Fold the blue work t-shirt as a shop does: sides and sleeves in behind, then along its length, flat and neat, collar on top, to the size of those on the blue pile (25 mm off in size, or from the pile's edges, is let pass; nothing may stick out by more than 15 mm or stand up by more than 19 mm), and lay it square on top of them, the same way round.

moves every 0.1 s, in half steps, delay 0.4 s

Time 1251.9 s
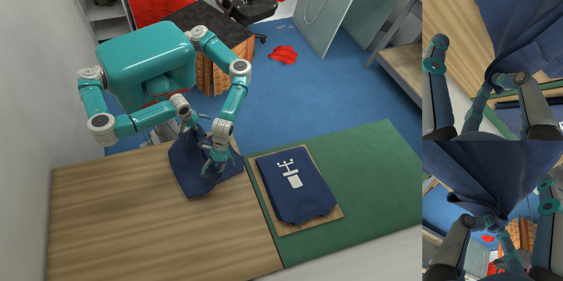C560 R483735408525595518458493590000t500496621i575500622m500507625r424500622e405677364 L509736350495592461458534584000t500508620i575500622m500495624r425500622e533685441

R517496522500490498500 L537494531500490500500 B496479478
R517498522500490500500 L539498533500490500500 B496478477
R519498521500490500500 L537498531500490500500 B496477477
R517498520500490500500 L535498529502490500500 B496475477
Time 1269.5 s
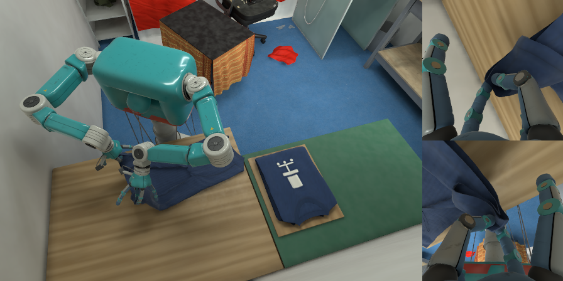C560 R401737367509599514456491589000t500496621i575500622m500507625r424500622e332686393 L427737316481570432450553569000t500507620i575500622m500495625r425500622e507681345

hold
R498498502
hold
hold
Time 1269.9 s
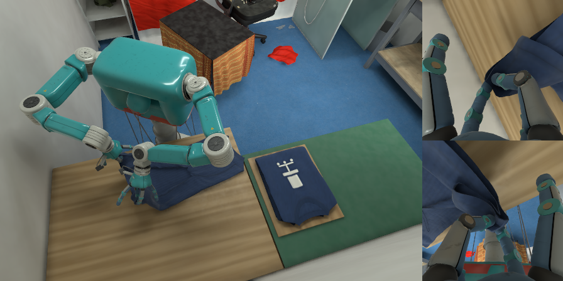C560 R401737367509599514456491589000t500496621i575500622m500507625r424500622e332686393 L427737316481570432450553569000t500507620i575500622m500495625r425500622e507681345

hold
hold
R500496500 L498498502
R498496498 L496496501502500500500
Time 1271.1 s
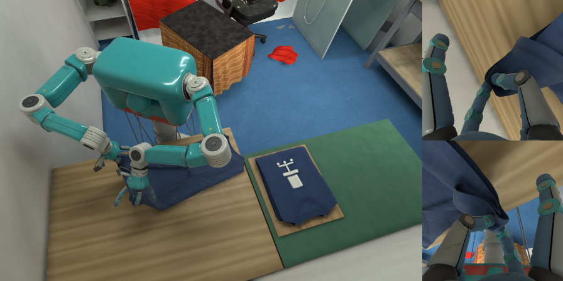C560 R399737365508599513456492590000t500496621i575500622m500507625r424500622e331686393 L424737315482573434450551570000t500507620i575500622m500495625r425500622e504681344

R476510487494498503500 L474506490512500498500
R476512489 L474508490514500498500
R478516491496500503500 L476508489514500496500
R479522493497500505500 L476510487512500496500
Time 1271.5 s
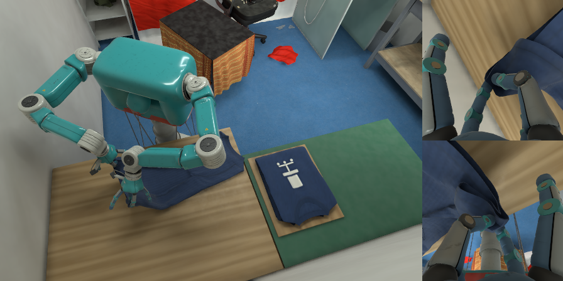C560 R395738361505599510456494589000t500496621i575500622m500507625r424500622e330685394 L420738313483578440451546574000t500507620i575500622m500495625r425500622e499681343

R481524493496500503500 L476516487512500498500
R481524493496500503500 L478522489512500498500
R479528495496500503500 L478526489512500498500
R481530497496500503500 L480528487512500498500
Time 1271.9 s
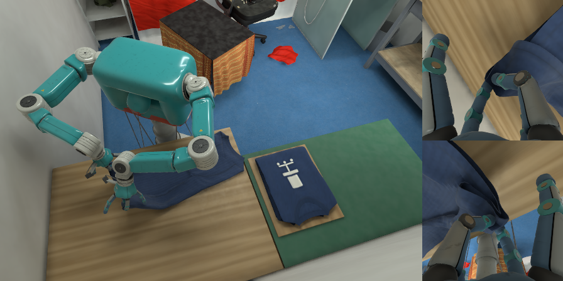C560 R389742358503600507455496589000t500496621i575500622m500507625r424500622e327687395 L414740310485584449452540578000t500507620i575500622m500495625r425500622e493682343

R483528496496500503500 L480530487512500496500
R483528496496500503500 L480532489512500496500
R481528497496500503500 L480532489512500498500
R481526497 L482530489510500499500
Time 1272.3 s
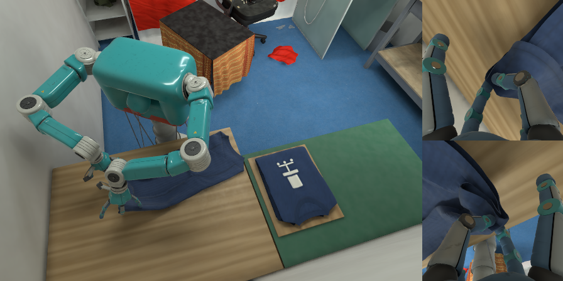C560 R385748356501600504455497589000t500496621i575500622m500507625r424500622e325690396 L409745308487589457453533582000t500508620i575500622m500495625r425500622e486685342

R481526497496500503500 L484528486510500497500
R480526499 L484528486510500497500
R480524499496500503500 L483528484510500497500
R482526501 L485528482510500497500
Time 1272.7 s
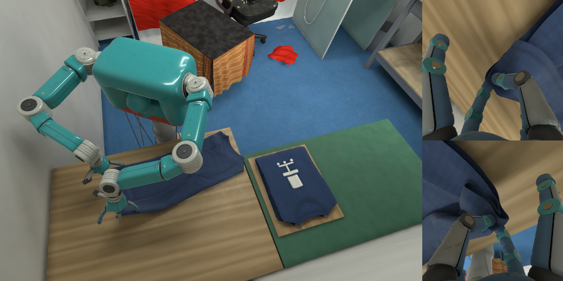C560 R381755355499600502455498589000t500496621i575500622m500507625r424500622e323693397 L404753305489593466454526585000t500508620i575500622m500495625r425500622e479691343

R482528503498500502500 L487528482510500497500
R482526505497500505500 L489526481510500497500
R484522504 L491524483508502497500
R487520506498500502500 L494522485506500499500
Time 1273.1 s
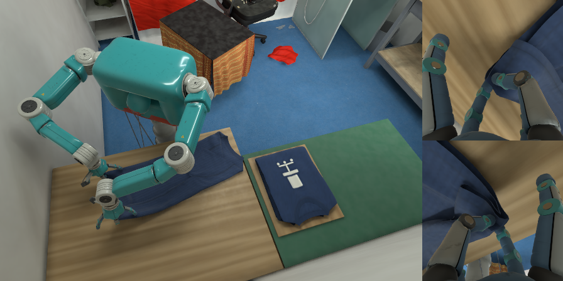C560 R376761354498600499455500590000t500496621i575500622m500507625r424500622e320696398 L401761301491596473454520587000t500508620i575500622m500495625r425500622e470696344

R489518506 L496518486506500499500
R491514507 L498514488
R493510507 L499510490502500498500
R495508507498500502500 L499506492
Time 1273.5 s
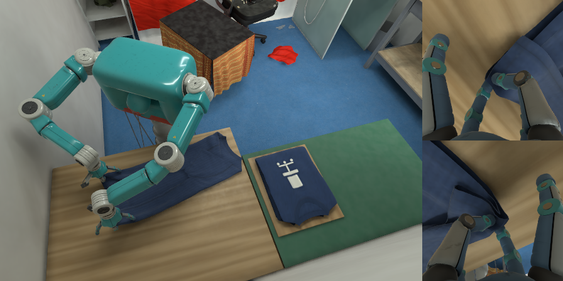C560 R373768355495600498455500590000t500496621i575500622m500507625r424500622e319699399 L398767298494598481455514588000t500508620i575500622m500495624r425500622e460701348

R497504505 L499502494502500500500
R498502502
Le474502516
hold
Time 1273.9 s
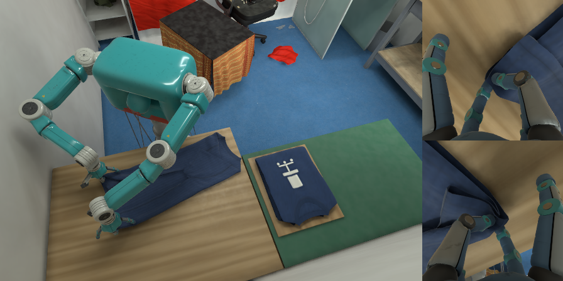C560 R370772356495600497455500590000t500496621i575500622m500507625r424500622e317701400 L398772295495599485455511589000t500508620i575500622m500495624r425500622e451705353

L500498502
hold
hold
hold
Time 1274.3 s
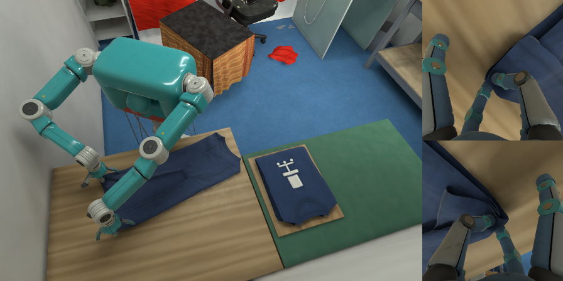C560 R370773356494600497456500590000t500496621i575500622m500507625r424500622e317701401 L398773294495599486455510589000t500508620i575500622m500495624r425500622e444705358

hold
hold
hold
hold
hold
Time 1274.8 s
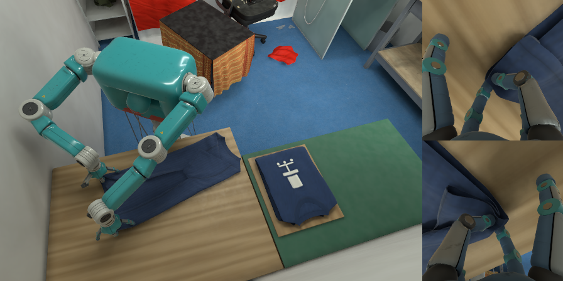C560 R370773356494600497456500590000t500496621i575500622m500507625r424500622e317701401 L398773294495599486455511589000t500508620i575500622m500495624r425500622e444705358

hold
Rt500521482i503500498m500463462r497500499 Lt500480484i504500498m500536462r497500499
Rt500503495i511500494m500485485r489500494 Lt500497496i511500494m500514485r489500494
Rt500483502i512500493m500512497r484500490 Lt500514502i516500491m500486497r488500493
Rt500477503i515500491m500519499 Lt500519504i513500492m500478499r483500488
Rt500476504i512500491m500522501r490500493 Lt500520504i510500493m500474501r489500492
Rt500489501i509500493m500514501r493500494 Lt500510502i508500494m500484502r492500493
Rt500498500m500505500 Lt500502500m500494501r496500497
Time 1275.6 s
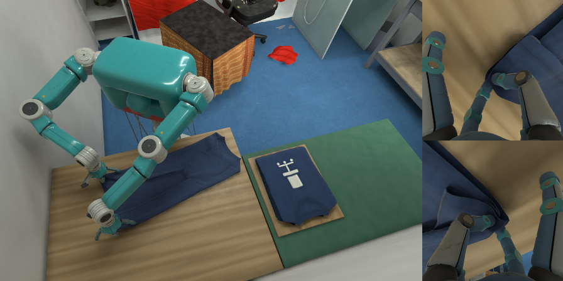C560 R370773356494600497455500590000t500495619i581500619m500508623r418500619e317701401 L398773294495599486455511589000t500508619i581500619m500495623r419500619e444705358

Rm500501500 Lm500500501
hold
hold
hold
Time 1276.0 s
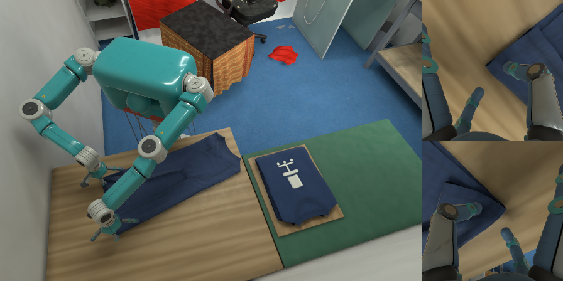C560 R370773356494600497455500590042t500472623i595500610m500527623r406500610e317701401 L398773294495599486455511589042t500528623i595500610m500473623r406500610e444705358

hold
hold
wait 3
R500492502 L500492502e505500493
R500486502 L500488502e514496486
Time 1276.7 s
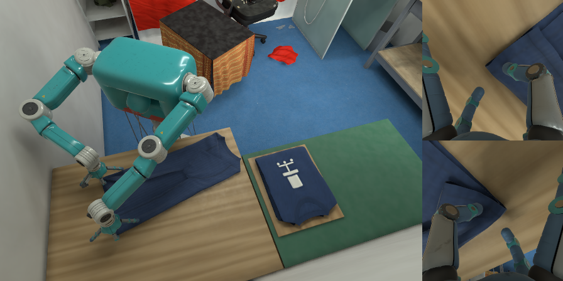C560 R370773356494600497455500590040t500473623i596500609m500527623r404500608e317701401 L398773294495599486455510589040t500527623i597500608m500473623r404500609e444705358

R502478502 L502480502
R500472502 L502472502
R501470504 L503470506
R503470508 L503470510
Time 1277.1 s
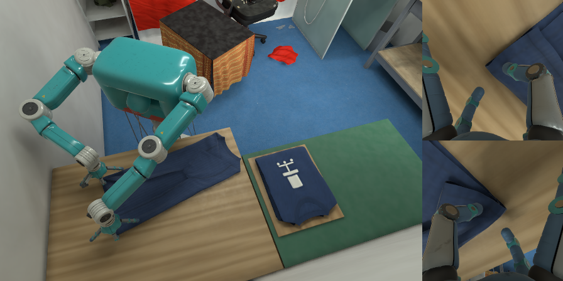C560 R370772356494600497455500590040t500473623i596500609m500527623r404500608e317700401 L397772294495599486455510589040t500527623i597500608m500473623r404500609e445705357

R506470515 L506470513
R506472523 L509474519502500500500
R506480523502500500500 L509480521
R505486518 L507484517
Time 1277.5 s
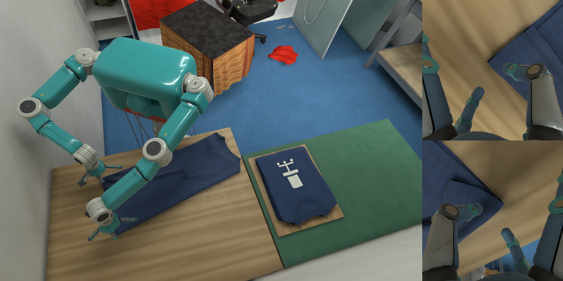C560 R370768356494600497455500590040t500473623i596500609m500527623r404500608e316698401 L398768294495599486455511589040t500527623i597500608m500473623r404500609e450702353

R503490510 L503490510
hold
hold
Rt500501500 L507496503
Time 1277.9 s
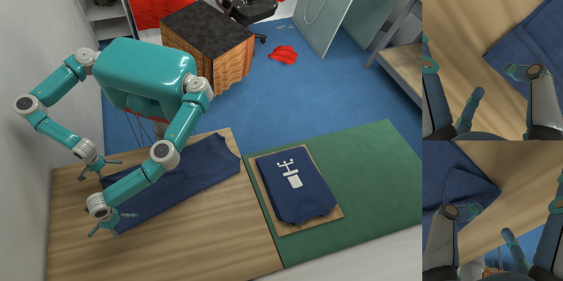C560 R371762360494600497455500589040t500473623i596500609m500527623r404500608e315695401 L399763298495599486455510589040t500527623i597500608m500473623r404500609e458699349

Rt500504500m500496500 L513494506
Rt500504500 L526492508500500498500
Rt500504500 L536492511
R504500497t500501500m500500501 L547490515502500498500
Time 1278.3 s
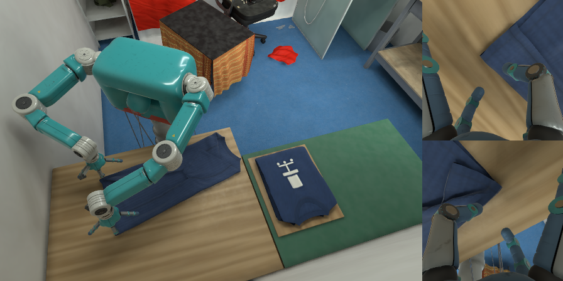C560 R371762361494600497455500589040t500473623i596500609m500527623r404500608e314695402 L399762299495599486455510589040t500527623i597500608m500473623r404500609e460698348

R507500493t500508497i498500501m500489496r502500502 L553486516
R512502484t500501500i501500500m500498500r499500500 L557486518502498498500
R515504478500500498500t500507497i499500501m500489495r502500501 L557486518502498498500
R516504473502500498500t500497501i502500499m500503501r500500499 L557486518502500498500
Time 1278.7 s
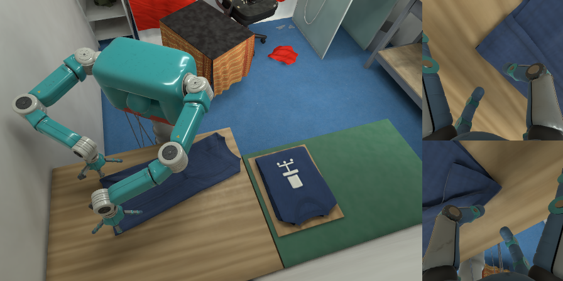C560 R371762361494600497455500589033t500477623i596500609m500524623r404500608e314695402 L404761300496599486455511589040t500527623i597500608m500473623r404500609e467697345

R520506471502500498500t500505498i498500502m500492497r501500501 L557486518504500497500
R520506469499500496500t500510495i495500504m500485493r502500501 L557486516503500495500
R520506469499500496500t500512495i493500506m500483492r504500503 L555484516
R520506469t500493504i503500497m500509505r497500497 L555484518502500498500
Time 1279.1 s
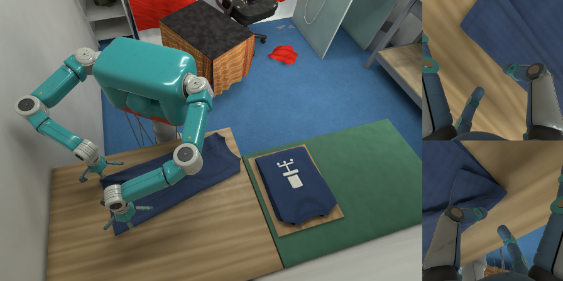C560 R373763358495600498455500589023t500481622i595500609m500518621r404500609e317696400 L416758303498599486455511588040t500527623i597500608m500473623r404500609e481694342

R520504469502500498500t500488506i504500496 L555486516
R518504471m500516507 L549488515502500498500
R517504475500500498500i502500498 L538490512
R511504482t500499500i503500498 L526492508
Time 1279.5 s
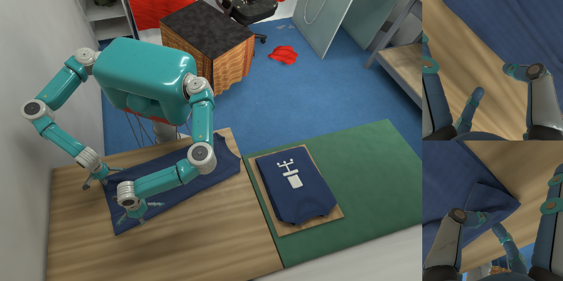C560 R377765351497600499455500589001t500491617i590500614m500505616r409500613e324698397 L429756307500599488455511589040t500527623i597500608m500473623r404500609e494691342

R506500489500500498500 L517494506
R503498495
Ri503500497
Ri503500497 L500496502
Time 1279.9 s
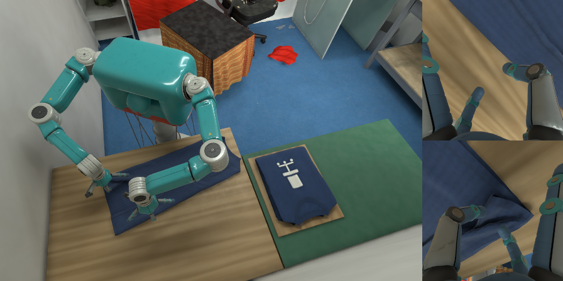C560 R382766344499600500455499590027t500479623i590500613m500520623r404500609e331700394 L439753310501599489455511589040t500527623i597500608m500473623r404500609e504689344

Ri503500497
Ri506500495
hold
R500500502t500498500m500502500
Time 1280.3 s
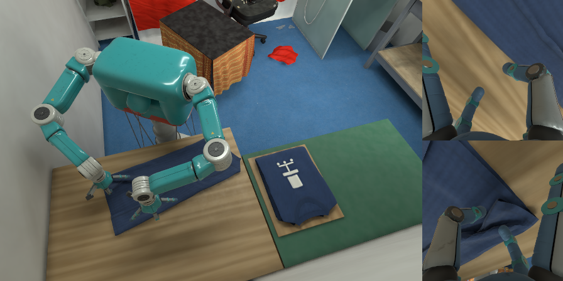C560 R383767342500600500455500590029t500479623i592500612m500521623r404500609e332700393 L441753310501599489455511589040t500527623i597500608m500473623r404500609e506688344

R499504504i502500498
R499508504t500498500
R499508504
R501508504
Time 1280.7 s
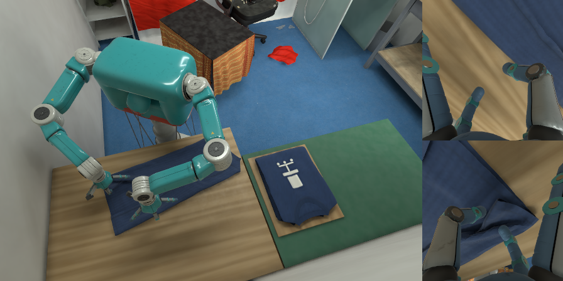C560 R383767342500600500455500590029t500479623i596500609m500521623r404500609e332700393 L441753310501599489455511589040t500527623i597500608m500473623r404500609e506688344

R501508504
R501508504
R501508504
R501508504
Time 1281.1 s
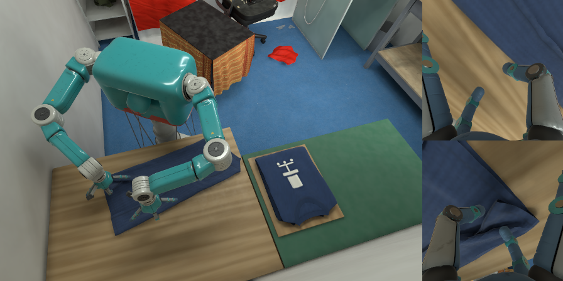C560 R382769343500600500455500590033t500477623i596500608m500523623r404500609e332702393 L441753310501599489455511589040t500527623i597500608m500473623r404500609e506688344

R501508504
R499508504
R499508504
R498508502
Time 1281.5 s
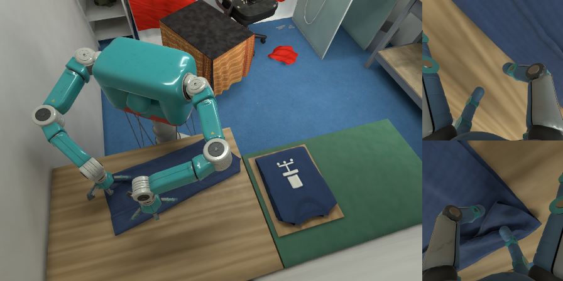C560 R382771343500600500455500590033t500477623i596500608m500523623r404500609e332703394 L441753310501599489455511589040t500527623i597500608m500473623r404500609e506688344

R500508502
R501508504500498500500
R501506504
R500502502
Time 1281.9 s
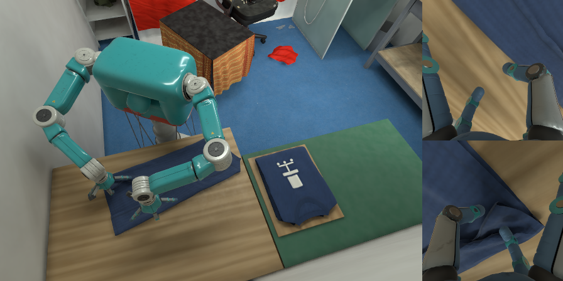C560 R382774344500600500456500590033t500477623i596500608m500523623r404500609e332704394 L441753310501599489455511589040t500527623i597500608m500473623r404500609e506688344

R500502500
R500502502
R500502502
R500500502
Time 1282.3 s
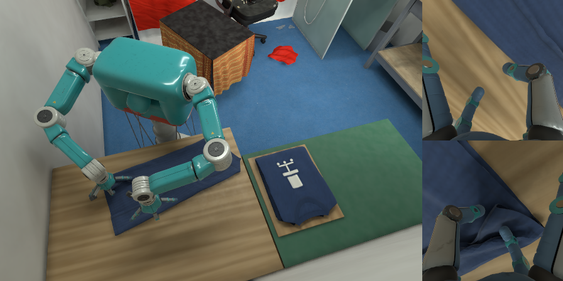C560 R382776344500600500455500589033t500477623i596500608m500523623r404500609e332705394 L441753310501599489455511589040t500527623i597500608m500473623r404500609e506688344

R500500502
R500502502
R500502502
R500502502
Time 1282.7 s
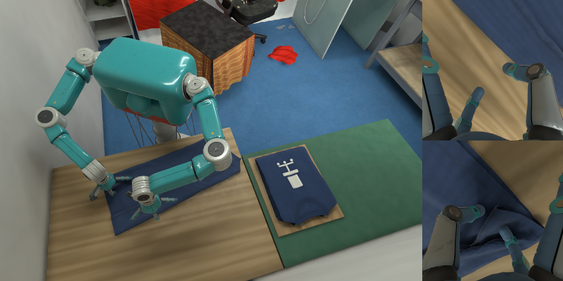C560 R382777344500600500455500589033t500477623i596500608m500523623r404500609e332706394 L441753310501599489455511589040t500527623i597500608m500473623r404500609e506688344

hold
R500502502
R502502502
R500496502
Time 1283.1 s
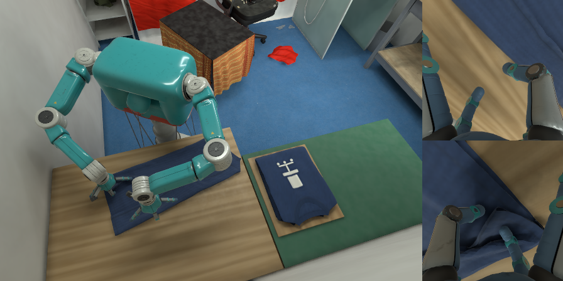C560 R382778344500600500455500589033t500477623i596500608m500523623r404500609e332706394 L441753310501599489455511589040t500527623i597500608m500473623r404500609e506688344

hold
hold
hold
hold
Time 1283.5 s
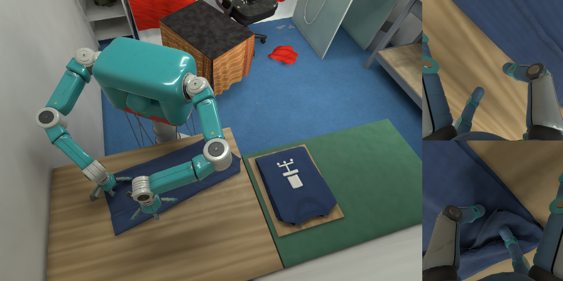C560 R382779344500600500455500589032t500477623i596500608m500523623r404500609e332707394 L441753310501599489455511589040t500527623i597500608m500473623r404500609e506688344

hold
R500496500t500503500m500498500
R500494502498502500500t500505500m500496500
Rt500505500m500496500
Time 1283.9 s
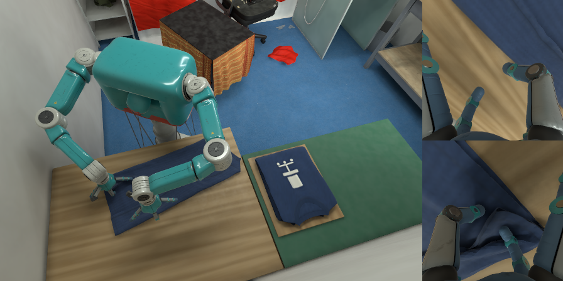C560 R382778344500600500455500589032t500477623i596500608m500523623r404500609e332706394 L441753310501599489455511589040t500527623i597500608m500473623r404500609e506688344

Rt500505500m500495500
R500498500t500505500m500495500
Rt500505500m500495500
Rt500505500m500495500
